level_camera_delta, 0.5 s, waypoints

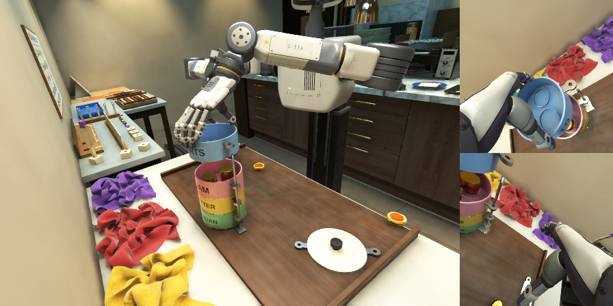R -131 303 790, 0 100 1, -83 0 -55, 96, tips 15 -30 112, 21 123 113, 4 123 114, -12 124 110, -29 119 91. L -70 216 562, 0 100 0, 84 0 55, 96, tips 15 23 117, 22 -116 119, 5 -115 121, -12 -111 120, -28 -106 101. Base. Camera 488, -4 43 90, 99 10 0

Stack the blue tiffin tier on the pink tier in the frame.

R501500500t500500500i500501499m500501500r500500500l500501499 L501513499500500500500t497486504i500514505m500509502r501507502l500500500 B500500500
